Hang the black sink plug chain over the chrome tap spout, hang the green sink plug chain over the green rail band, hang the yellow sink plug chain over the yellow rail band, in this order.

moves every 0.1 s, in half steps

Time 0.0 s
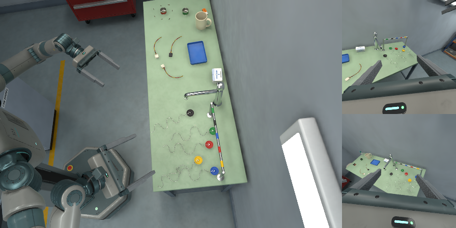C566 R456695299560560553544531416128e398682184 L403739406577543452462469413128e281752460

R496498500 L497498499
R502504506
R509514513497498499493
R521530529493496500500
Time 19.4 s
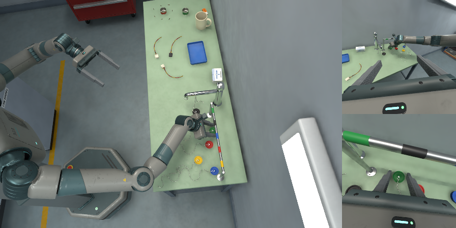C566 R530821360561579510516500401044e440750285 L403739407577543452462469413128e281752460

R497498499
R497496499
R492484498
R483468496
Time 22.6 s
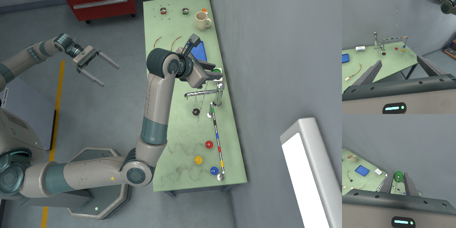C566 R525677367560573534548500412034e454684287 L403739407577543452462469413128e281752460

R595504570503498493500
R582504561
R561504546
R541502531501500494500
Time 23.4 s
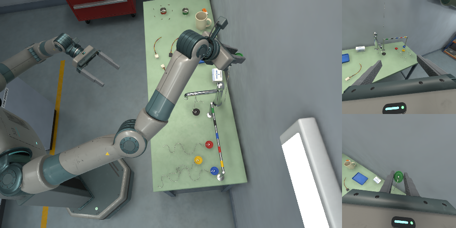C566 R543678381562570535550500413034e449675306 L403739407577543452462469413128e281752461

hold
hold
hold
hold
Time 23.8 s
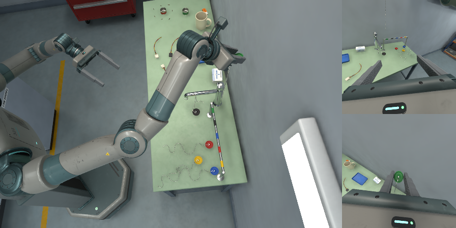C566 R543678381562570535549500413034e449675306 L403739407577543452462469413128e281752461

hold
hold
hold
hold
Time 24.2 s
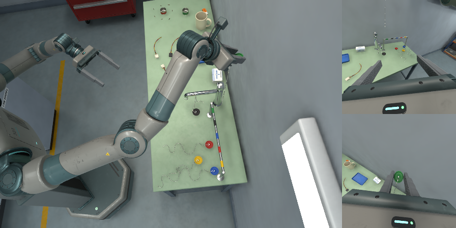C566 R543678381562570535549500413034e449675306 L403739407577543452462469413128e281752461

hold
hold
R496514498500496500500
R494534499498494501500
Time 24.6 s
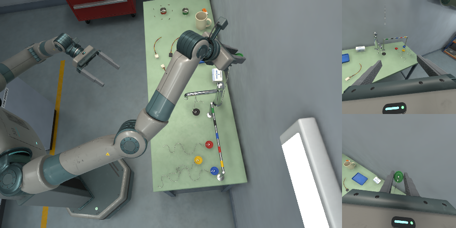C566 R543679381562570535550500413034e450676305 L403739407577543452462469413128e281752461

R494564499498490504500
R494588502498486504500
R493612500498482504500
R491626501498478504500
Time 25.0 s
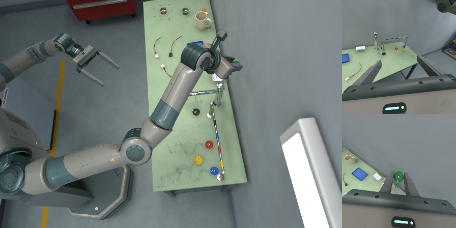C566 R543694381558572539556499417034e452686301 L403739407577543452462469413128e281752461

R490632499496478505500
R488634500496478505500
R488634500496478505500
R489634502496478505500
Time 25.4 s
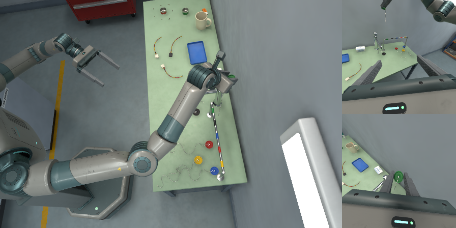C566 R542718382550574544567499426034e454701294 L403739407577543452462469413128e281752461

R486634500496478505500
R478632500498478504500
R458626498498482504500
R438616497498486504500e487584465
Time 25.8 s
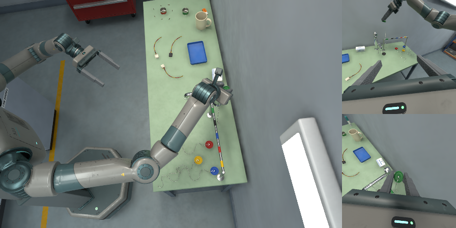C566 R538742382542577549576499435034e453713289 L403739407577543452462469413128e281752461

R413600494498490504500e486582452
R396584494e484574442
R384570494498496501500
R377562494
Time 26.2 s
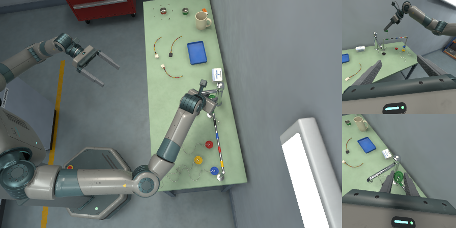C566 R522759381539578549579499439034e450727278 L403739406577543452462469413128e281752460

R379564493499498503500
R384570494
R400586496499500503500
R420602497
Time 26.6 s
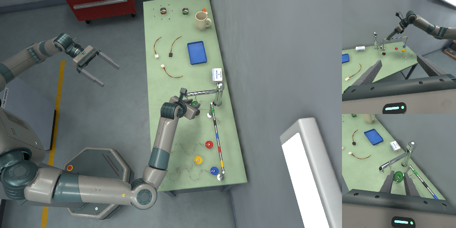C566 R501772380538578549579500439034e446737268 L403739406577543452462469413128e281752460

R445618500498500504500
R468628502
R486632504
R497630502498500501500
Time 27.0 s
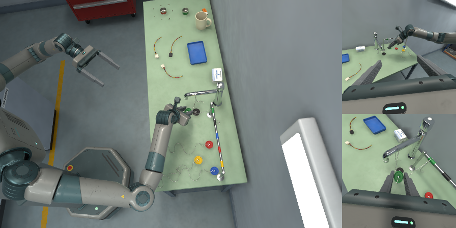C566 R495794380537579548579500439034e441747267 L403739407577543452462469413128e281752460

R516612495
R536588486
R556560476
R564540473
